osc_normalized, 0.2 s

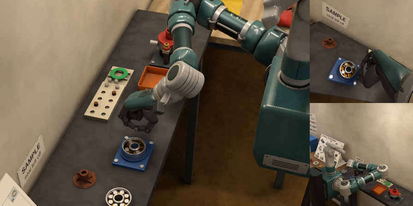R 419 54 61, 7 9 -99, 99 -12 6, 2, tips 18 34 106, 19 57 108, 6 45 64, -10 42 57, -22 41 52. Camera 81 957 1025, 22 -71 -67, -95 -31 1

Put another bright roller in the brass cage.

[-0.078, 0.086, -0.046, -0.001, -0.002, 0.051, 1.00, 0.000, 0.000, 0.000, 0.000, 0.000, 0.000, 0.000, 0.000, 0.000, 0.000, 0.000, 0.000, 0.000, 0.000, 0.000]
